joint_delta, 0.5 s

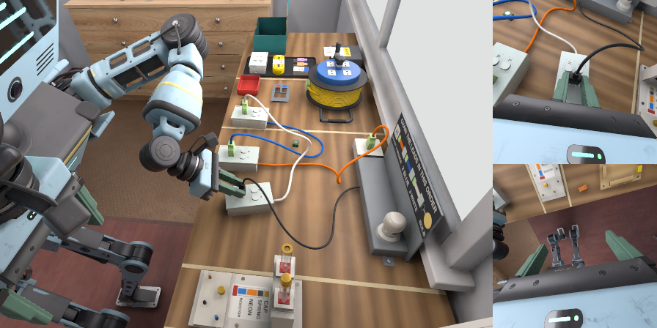R joints 165 42 -82 106 -50 111 -105, 389 -187 315, 0 0 -100, 0 -100 0, 110. L joints 148 29 -115 130 -129 88 -63, 529 133 73, 74 16 -65, 19 -98 -2, 23. Torso joints 264. Base. Camera 634 -314 634, -12 68 -72, 99 13 -5

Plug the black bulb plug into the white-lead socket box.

L487479476524434543550477 B500500500
